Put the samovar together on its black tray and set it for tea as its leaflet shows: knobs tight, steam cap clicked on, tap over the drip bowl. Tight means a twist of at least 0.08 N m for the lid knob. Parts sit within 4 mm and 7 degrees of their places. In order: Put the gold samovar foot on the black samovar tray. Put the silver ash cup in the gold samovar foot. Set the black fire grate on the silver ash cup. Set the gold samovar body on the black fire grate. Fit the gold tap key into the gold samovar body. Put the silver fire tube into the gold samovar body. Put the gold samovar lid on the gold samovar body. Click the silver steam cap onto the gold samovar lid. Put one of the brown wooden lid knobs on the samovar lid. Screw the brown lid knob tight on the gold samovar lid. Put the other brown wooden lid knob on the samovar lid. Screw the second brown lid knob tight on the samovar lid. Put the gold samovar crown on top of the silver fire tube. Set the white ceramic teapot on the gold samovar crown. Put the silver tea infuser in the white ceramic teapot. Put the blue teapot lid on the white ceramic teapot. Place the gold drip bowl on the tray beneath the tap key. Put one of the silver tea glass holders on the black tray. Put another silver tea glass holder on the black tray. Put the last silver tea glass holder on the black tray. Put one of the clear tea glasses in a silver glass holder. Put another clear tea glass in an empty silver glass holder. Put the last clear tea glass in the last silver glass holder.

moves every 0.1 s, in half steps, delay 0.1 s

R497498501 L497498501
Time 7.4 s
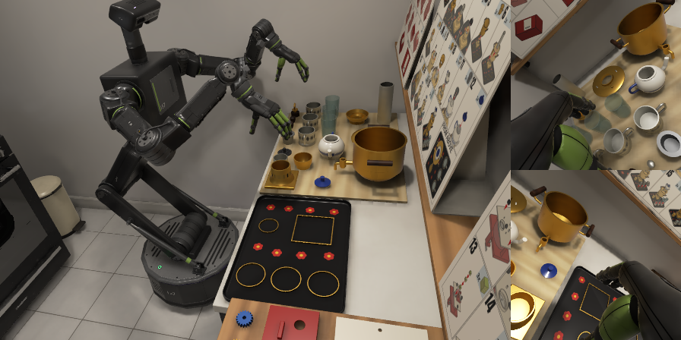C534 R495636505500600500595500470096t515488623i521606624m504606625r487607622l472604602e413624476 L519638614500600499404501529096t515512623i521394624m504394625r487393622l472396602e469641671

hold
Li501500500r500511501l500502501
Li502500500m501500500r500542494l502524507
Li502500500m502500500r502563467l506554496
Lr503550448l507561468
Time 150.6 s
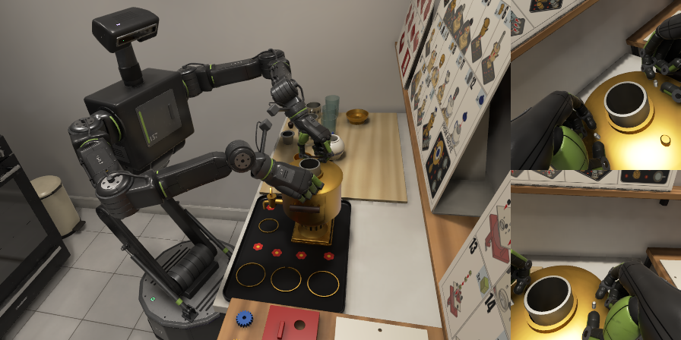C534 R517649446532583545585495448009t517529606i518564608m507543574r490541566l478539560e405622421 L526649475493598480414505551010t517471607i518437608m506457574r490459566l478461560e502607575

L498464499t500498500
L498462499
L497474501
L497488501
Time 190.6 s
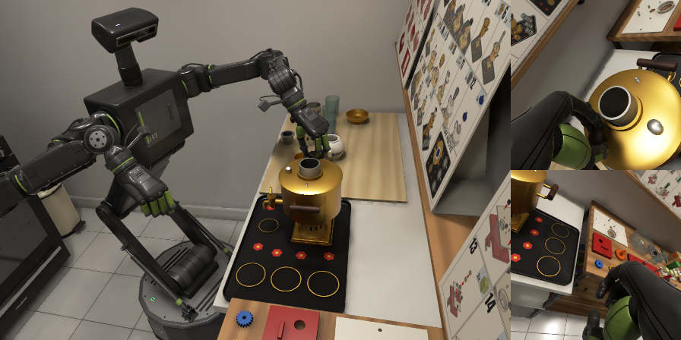C534 R425640422500600500584500445008t517531606i518564608m507543574r490541566l478539560e333613413 L523642475499600502437498578019t517469625i523438625m506433625r490460560l479460554e501607569

hold
Lt498495499i500501500r500499499l500499499
L501498503500500500500t497497499i501500500m500503499r500499499
Lr500499500
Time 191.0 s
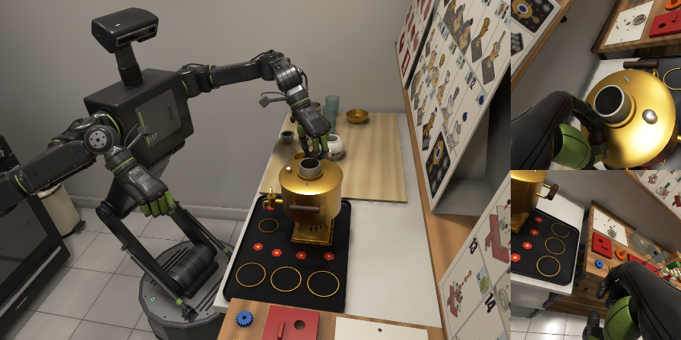C534 R425640421500600500584500445008t517531606i518564608m507543574r490541566l478539560e333613413 L524642475499600501442499581019t516469625i523438625m506433625r490459558l478459553e501607570

Ll501501501
hold
hold
L499498506
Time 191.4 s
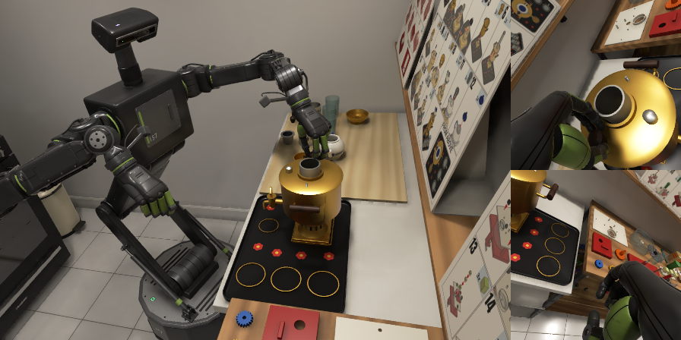C534 R425640421500600500584500445008t517531606i518564608m507543574r490541566l478539560e333613413 L524642475499600501442499581019t515469625i524438625m506433625r490458559l479460554e501607569

L499498508t499495499i499500500
hold
hold
L498498504500498500500t499497499
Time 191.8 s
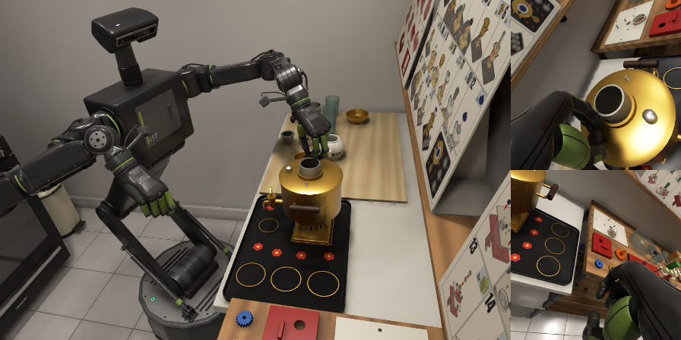C534 R425640421500600500584500445008t517531606i518564608m507543574r490541566l478539560e333613413 L524642475500600501442499581019t515468624i523437625m506432626r490458559l479460554e501607570

L498498504500490500500t500499500m500502500
L499498502500452500500t500501500i500499500m500499500
L499498502502412501500t500503500i500497500m500497500
L500498500501392498500t500505500i500495500m500496500
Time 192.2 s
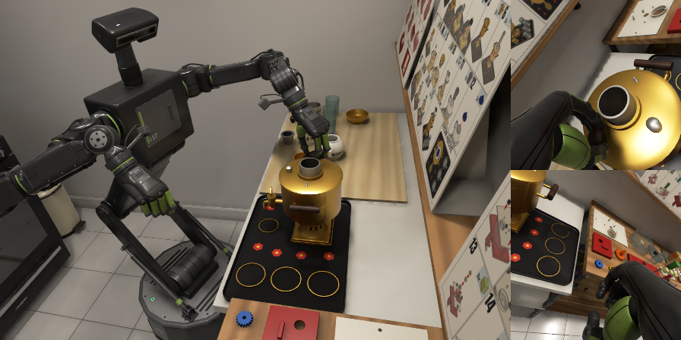C534 R425640422500600500584500445008t517531606i518564608m507543574r490541566l478539560e333613413 L524642475498600501418498557023t515470625i523435625m506430626r490458559l479460554e500605565

L503496499501388498500t500499500i501500500m500502499r500502507l500501506
L503496499501388498500t500493499i500504500m500505499r500501506l500501505
L502496501501396498500t500490498i500506499m500506498r500500502l500500501
L499496502501436498500m500504499r500500497
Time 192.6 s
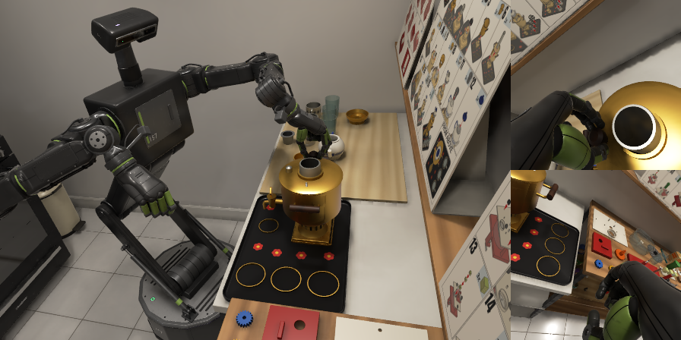C534 R425640421500600500584500445008t517531606i518564608m507543574r490541566l478539560e333613413 L524642475499600499402499480020t515468624i524436626m506431625r490459564l479461558e494603547

L497498503500486500500t501493498m500504499r500500497
L498498505500544500500r500500497l501499498e516494538
L499498506500588500500r500500497l501499498
L499498508499610502500m500504499l500499498
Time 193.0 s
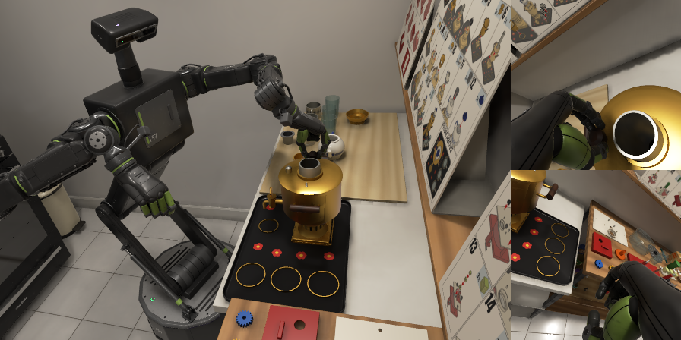C534 R425640421500600500584500445008t517531606i518564608m507543574r490541566l478539560e334613413 L524642475499600500400499503019t516468624i524436625m506432625r490459560l479460555e496602553

L498498505499614502500r499499498l500500498e527518587
L498498505499612502500
L498498504498606499500t499495499i499502500m500503499r500499499l500500499
L501498503498568499500t500498500i500501500m500501500r501500500
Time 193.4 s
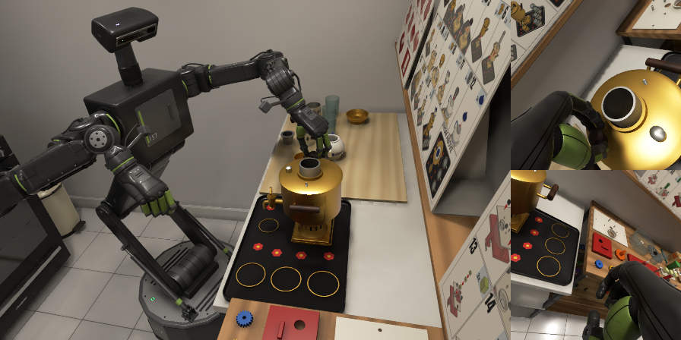C534 R425640422500600500584500445008t517531606i518564608m507543574r490541566l478539560e333613413 L524642475499600502433498574019t517468624i524436625m506432625r490459558l479459553e501607568

L501496503497518501500t500501500i500499500m500499500l500500501
L499498502499460502500t500503500i500497500m500497500r500501501
L500498500500414500500t500504500i500495500m500495500
L499498497501394498500
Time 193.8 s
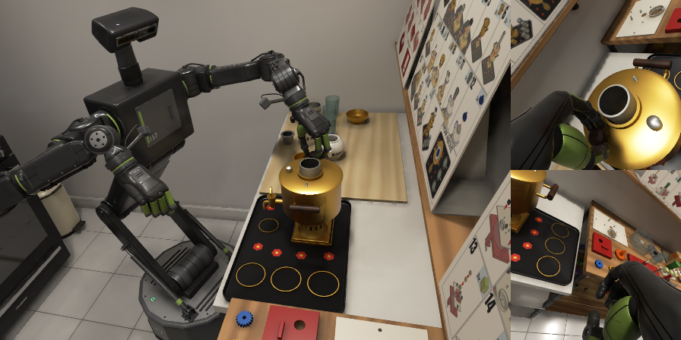C534 R425640421500600500584500445008t517531606i518564608m507543574r490541566l478539560e333613413 L524642475498600501419498559025t517471624i524433625m506429625r491459559l478459554e500606565

L500496500501388498500t498497500i500505500m500505500r499500507l501502506
L500496500501388498500i500505500m500512500
L500496500502394496500i499505500
L499498502501430498500t500498499i499501499m500500499
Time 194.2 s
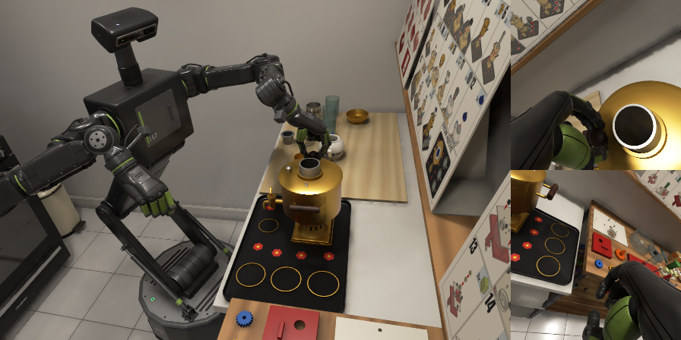C534 R425640421500600500584500445008t517531606i518564608m507543574r490541566l478539560e333613413 L524641475499600500402499482021t515471625i524436625m506434627r490460566l479461560e494604547

L498498504500480500500t501492498i499502499m500500498r500500499l500499498
L498498505500540500500t502491497r500500497l500500497e515496531
L499498506500586500500t502492498i500503500m500503499
L499498508500608500500m500503499r500500497l501500497
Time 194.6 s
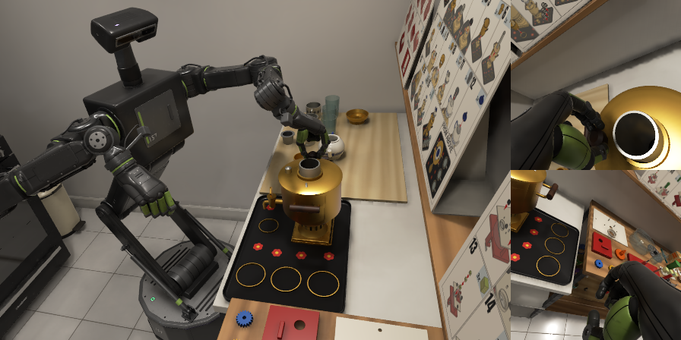C534 R425640421500600500584500445008t517531606i518564608m507543574r490541566l478539560e334613413 L524642475499600500400499502020t516468624i524436625m506432625r490460563l479461557e497604552

L499498506499612502500t499494499r500500497e526516588
L498498505499612502500i499504499l501499498
L498498505499608502500t498495499i499503499r500500498l500500498
L500498504498570499500t500498500i500501500m500501500r500499500l500500499
